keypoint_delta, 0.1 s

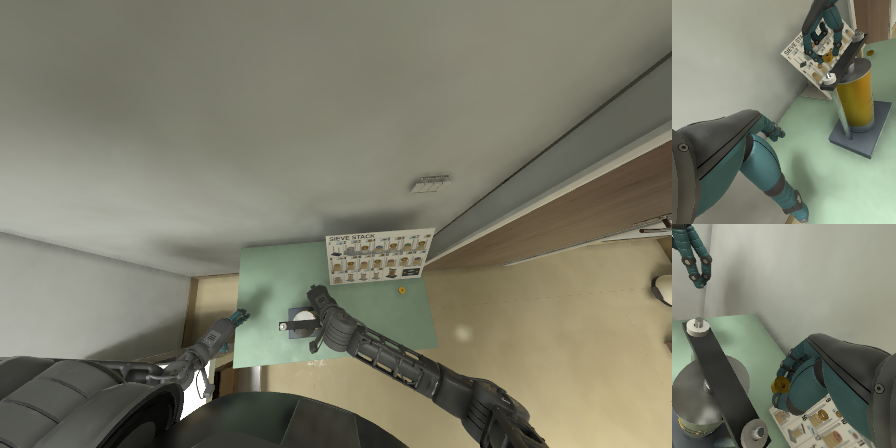R -61 823 32, -1 100 -1, -54 0 84, 22, tips 15 29 124, 23 67 125, 5 66 125, -10 43 56. L -332 824 -64, 0 100 0, -40 0 -91, 96, tips 15 12 123, 24 -104 125, 6 -106 126, -10 -40 66. Base. Head 14 69. Camera 1847, 0 93 36, 100 0 0

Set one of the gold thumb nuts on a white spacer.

R464459482492500512508500487t502517495i499489497m500492497r500500500 L499500500t500500500i500497499m500500500r500500500 B500500500
